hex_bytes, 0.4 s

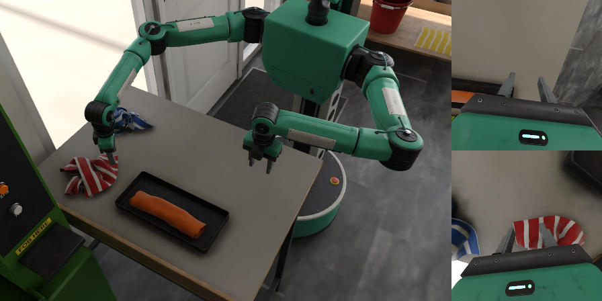R -412 1096 954, 0 100 1, 15 1 -99, 53. L 111 981 807, 0 100 0, 86 0 -50, 50. Base. Camera 1941, 0 75 66, 100 0 0

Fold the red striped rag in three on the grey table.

7FF81683080080080083B8008008008008008008B3800800800
